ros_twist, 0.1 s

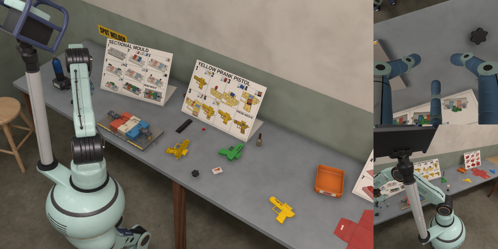R 349 460 107, -1 -1 -100, 71 70 -1, 54, tips 0 -35 146, 30 17 147, -30 18 147. Base. Camera -675 -955 1444, 59 42 -68, 58 -82 0

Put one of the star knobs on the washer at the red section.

twist: {linear: {x: -0.019, y: 0.277, z: -0.037}, angular: {x: -0.01, y: 0.00, z: 1.40}}
gripper: {position: 0.054}
thumb: {thumb_x: 0.000, thumb_y: 0.000, thumb_z: 0.000}
index: {index_x: 0.000, index_y: 0.000, index_z: 0.000}
middle: {middle_x: 0.000, middle_y: 0.000, middle_z: 0.000}
cmd_vel: {linear: {x: 0.000, y: 0.000}, angular: {z: 0.00}}
